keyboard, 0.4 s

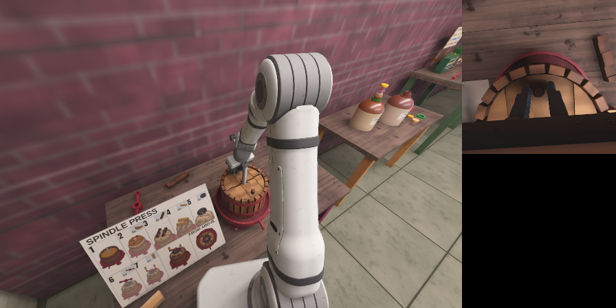R 25 628 551, -13 96 23, 86 0 52, 23. Base. Camera 833, 0 69 73, 100 0 0

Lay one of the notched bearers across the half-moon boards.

> a1 r15
